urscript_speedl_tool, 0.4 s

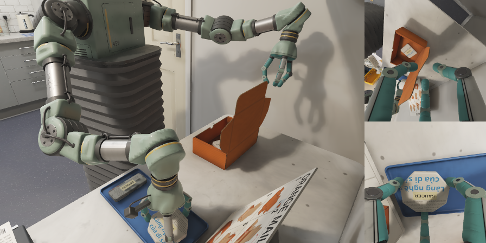R -44 509 366, 0 100 0, -14 0 99, 97, tips 0 -58 147, 48 26 147, -50 27 147. L 349 285 806, -23 94 -25, 92 29 24, 37, tips 0 26 146, 23 -13 147, -23 -13 147. Base. Camera 538, -1 49 87, 100 1 0

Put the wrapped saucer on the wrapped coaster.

speedl(in_tool([-0.045, 0.133, -0.132, 0.00, -0.01, -0.09]), a=5) # right
rq_move(107) # right
set_thumb([0.000, 0.000, 0.000]) # right
set_index([0.000, 0.000, 0.000]) # right
set_middle([0.000, 0.000, 0.000]) # right
speedl(in_tool([0.000, 0.000, 0.000, 0.00, 0.00, 0.00]), a=5) # left
rq_move(188) # left
set_thumb([0.000, 0.000, 0.000]) # left
set_index([0.000, 0.000, 0.000]) # left
set_middle([0.000, 0.000, 0.000]) # left
set_base([0.000, 0.000, 0.000])
